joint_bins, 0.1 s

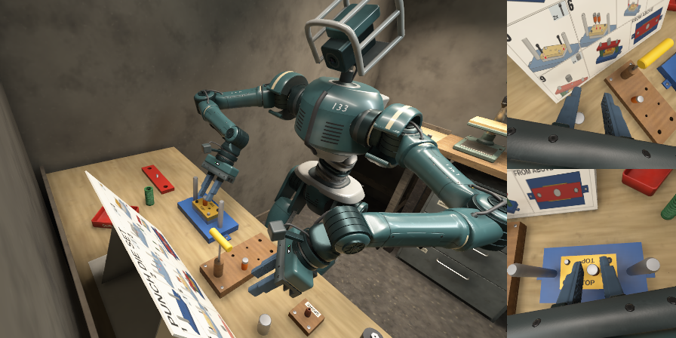R joints 73 44 -90 124 -142 77 77, 468 -114 88, 59 10 -80, 16 -99 0, 25. L joints 79 59 -80 92 -84 55 -19, 571 246 148, 40 -45 -80, -75 -66 0, 31. Torso joints 427. Base. Camera 832 463 594, -60 -62 -50, -76 64 11

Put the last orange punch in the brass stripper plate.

134 132 133 133 137 132 125 57 129 123 122 138 114 131 153 72 128 128 128 128
